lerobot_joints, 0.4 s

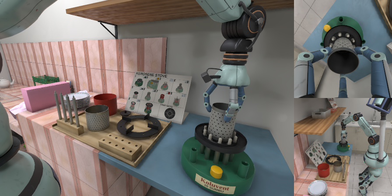R joints 42 39 80 6 56 -61, 428 -387 226, 0 1 -100, 96 27 0, 66, tips 0 -40 146, 35 20 146, -37 21 146. Torso joints 288. Base. Camera -50 -365 406, 83 45 -32, 48 -88 1
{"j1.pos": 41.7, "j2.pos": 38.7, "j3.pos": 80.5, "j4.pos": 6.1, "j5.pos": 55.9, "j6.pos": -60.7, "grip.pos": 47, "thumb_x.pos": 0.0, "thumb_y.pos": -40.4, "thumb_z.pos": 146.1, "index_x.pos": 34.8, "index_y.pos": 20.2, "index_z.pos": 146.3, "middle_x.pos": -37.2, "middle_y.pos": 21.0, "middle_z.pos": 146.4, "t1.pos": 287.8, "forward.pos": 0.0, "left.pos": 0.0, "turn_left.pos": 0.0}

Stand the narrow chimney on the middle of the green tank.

{"j1.pos": 41.7, "j2.pos": 39.1, "j3.pos": 80.6, "j4.pos": 6.2, "j5.pos": 55.3, "j6.pos": -60.7, "grip.pos": 40, "thumb_x.pos": 0.0, "thumb_y.pos": -41.4, "thumb_z.pos": 146.1, "index_x.pos": 34.8, "index_y.pos": 20.2, "index_z.pos": 147.3, "middle_x.pos": -37.2, "middle_y.pos": 21.0, "middle_z.pos": 147.3, "t1.pos": 287.8, "forward.pos": -0.1, "left.pos": 0.2, "turn_left.pos": 0.0}
